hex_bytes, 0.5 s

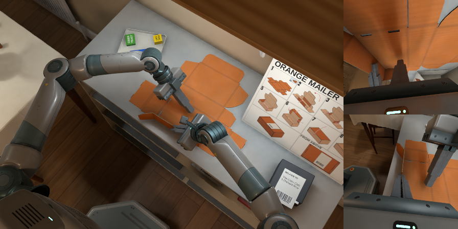R -97 1225 455, -53 77 37, 58 0 82, 3. L -40 1227 537, 49 76 -43, 59 7 81, 0. Base. Camera 1263, -8 92 39, 100 9 0

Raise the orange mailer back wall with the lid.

8027FC7FE800800800FFF8C8AED7EA97F7FC6A3FFB800800800
